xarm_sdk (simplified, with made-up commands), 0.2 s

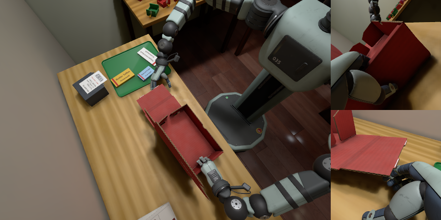R 513 -285 33, 1 65 -76, 100 -1 0, 60, tips 13 3 105, 18 76 106, 4 76 106, -10 76 102. L 574 105 26, -7 -38 -92, 11 92 -39, 3, tips 13 -34 103, 16 -50 105, 4 -49 103, -10 -48 101. Base. Camera 731 77 759, -20 -33 -92, -82 57 -3
right.set_servo_cartesian([513.0, -284.8, 33.4, -180.0, -40.2, 89.2])
right.set_gripper_position(633)
right.move_thumb(12.6, 3.1, 104.7)
right.move_index(17.8, 75.6, 105.5)
right.move_middle(3.7, 75.8, 105.6)
right.move_ring(-10.3, 75.9, 102.4)
left.set_servo_cartesian([574.1, 105.4, 25.5, -157.2, -1.5, 172.7])
left.set_gripper_position(32)
left.move_thumb(12.9, -34.1, 102.6)
left.move_index(16.4, -50.3, 104.6)
left.move_middle(4.1, -49.1, 103.3)
left.move_ring(-9.7, -48.3, 101.1)
base.move(0.0, 0.0, 0.0)

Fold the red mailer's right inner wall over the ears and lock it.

right.set_servo_cartesian([513.5, -278.1, 37.5, -181.8, -40.1, 91.3])
right.set_gripper_position(635)
right.move_thumb(12.6, 3.0, 104.7)
right.move_index(17.9, 75.7, 105.5)
right.move_middle(3.7, 76.0, 105.6)
right.move_ring(-10.2, 76.1, 102.4)
left.set_servo_cartesian([573.5, 103.7, 23.4, -160.0, -1.5, 174.3])
left.set_gripper_position(0)
left.move_thumb(15.2, -60.4, 87.7)
left.move_index(16.8, -28.1, 93.6)
left.move_middle(4.2, -38.0, 97.3)
left.move_ring(-9.4, -45.5, 100.1)
